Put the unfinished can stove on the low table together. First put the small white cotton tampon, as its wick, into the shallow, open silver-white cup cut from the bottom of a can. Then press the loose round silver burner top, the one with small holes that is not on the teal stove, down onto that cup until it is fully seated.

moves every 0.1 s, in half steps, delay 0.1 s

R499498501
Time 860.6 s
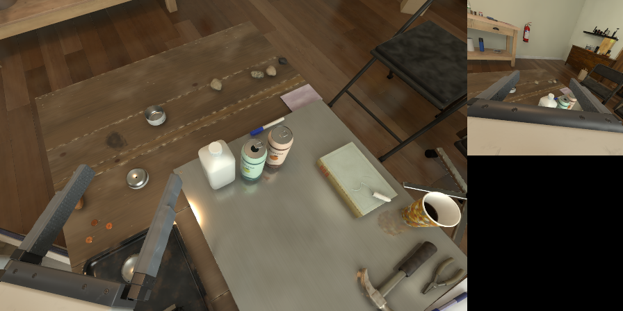C563 R462573281517515597598487485128

R504500502499502501500
R515502502496506501500
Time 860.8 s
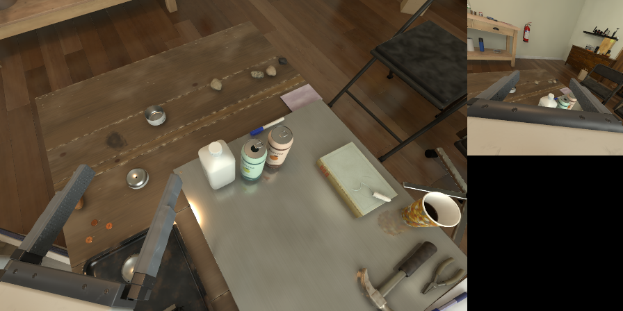C563 R463573281517516597598488484128

R532506503493514504500
R552514507488522505500
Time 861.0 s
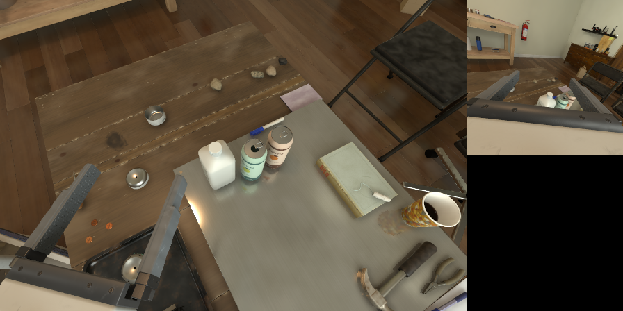C563 R466574281522518596597489480128

R565520509485528508500
R570522509484532509500
